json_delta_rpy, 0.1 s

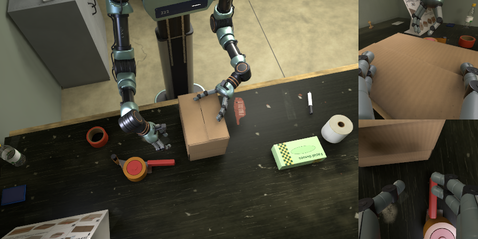R 561 -205 181, 8 47 -88, 99 -14 1, 40, tips 0 -30 146, 12 28 147, -12 28 147. L 468 19 208, 46 -86 -24, -89 -45 -7, 126, tips 0 75 145, 12 -74 147, -12 -75 146. Base. Camera 1082 -213 1318, -47 7 -88, 25 97 -5

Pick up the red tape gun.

{"right": {"position": {"x": 4.6, "y": -11.9, "z": -9.8}, "rotation": {"roll": -3.9, "pitch": 0.9, "yaw": -1.1}}}
